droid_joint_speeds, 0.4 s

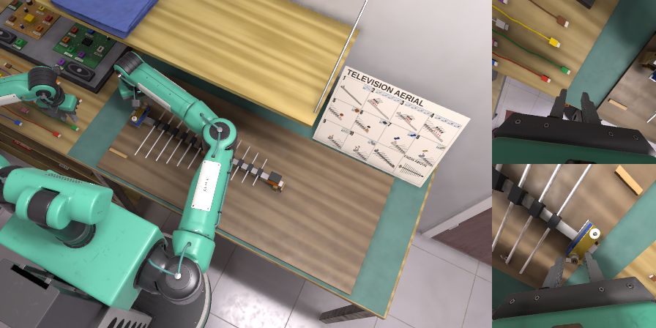R joints 90 -12 -89 68 -90 91 -148, 547 213 93, -1 -1 -100, -73 68 0, 40. L joints 87 87 -81 136 -87 93 -112, 371 384 121, 2 0 -100, 33 -95 1, 28. Torso joints 564. Base. Camera 8 -413 1343, 37 15 -92, 45 -89 4

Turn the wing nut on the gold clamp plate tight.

[0.00, 0.01, 0.00, 0.02, 0.00, -0.02, -0.54, 0.64, 0.00, 0.00, 0.00, 0.00, 0.00, 0.00, 0.00, 0.75, 0.000, 0.000, 0.000, 0.000]
